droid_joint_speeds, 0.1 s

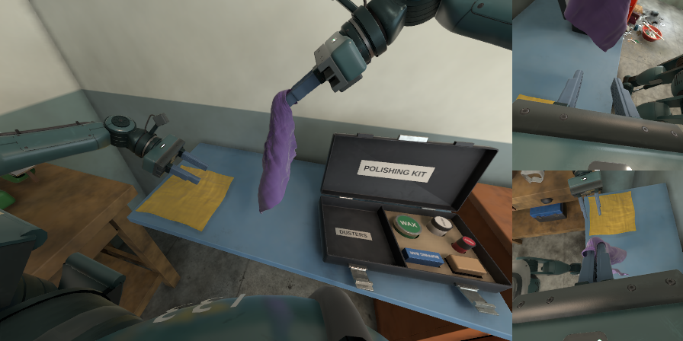R joints 111 18 -86 80 134 -66 -37, 449 92 404, -11 70 -71, 99 16 1, 2. L joints 94 88 -106 104 149 -62 -86, 398 297 204, 14 -85 -51, -99 -17 1, 44. Torso joints 435. Base. Head 20 41. Camera 108 29 531, 71 26 -66, 35 -94 0

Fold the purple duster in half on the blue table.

[0.00, 0.00, 0.00, 0.00, 0.00, 0.00, 0.00, 1.00, 0.00, 0.00, 0.00, 0.00, 0.00, 0.00, 0.00, 0.60, 0.000, 0.000, 0.000, 0.00, 0.00, 0.00]
